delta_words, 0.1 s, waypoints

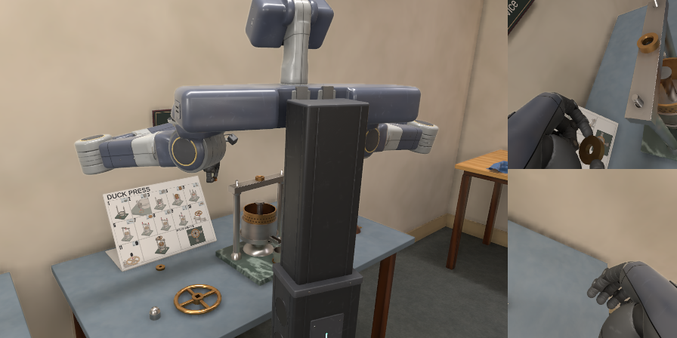R 300 385 1514, 0 100 0, -35 0 94, 54, tips 15 12 124, 21 81 125, 4 81 125, -13 82 122, -27 84 110. L -132 413 1249, 0 100 0, -15 0 -99, 18, tips 17 -22 107, 18 -64 108, 6 -45 65, -10 -43 58, -22 -41 52. Base. Camera 740, 1 28 96, 100 -2 0

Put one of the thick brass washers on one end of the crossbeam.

R left 1 open 1t500500500i500501501m500501501r500501500l500500500 L right 63 up 37 away 14 cw 2 close 15t500499499i501505497m500500500r500500500l500500500 B500500500
